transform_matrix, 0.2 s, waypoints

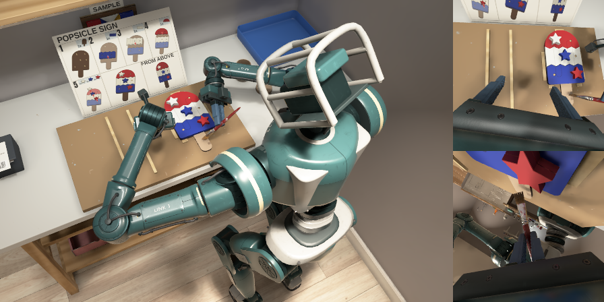R 357 51 107, -84 43 -32, -14 -75 -64, 11. L 428 255 148, 46 -20 -87, -41 -91 -1, 93. Base. Camera -318 565 1158, 44 -36 -82, -59 -81 4
right matrix: 0.523 -0.141 -0.840 0.357 0.496 -0.752 0.434 0.051 -0.693 -0.644 -0.324 0.107; gripper: 0.011
left matrix: 0.790 -0.405 0.460 0.428 -0.353 -0.914 -0.199 0.255 0.501 -0.005 -0.865 0.148; gripper: 0.093
base: 0.000 0.000 0.000

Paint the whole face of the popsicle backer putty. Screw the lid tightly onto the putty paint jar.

right matrix: 0.522 -0.141 -0.841 0.346 0.498 -0.750 0.435 0.053 -0.693 -0.646 -0.322 0.105; gripper: 0.000
left matrix: 0.790 -0.405 0.460 0.428 -0.353 -0.914 -0.199 0.255 0.501 -0.006 -0.865 0.148
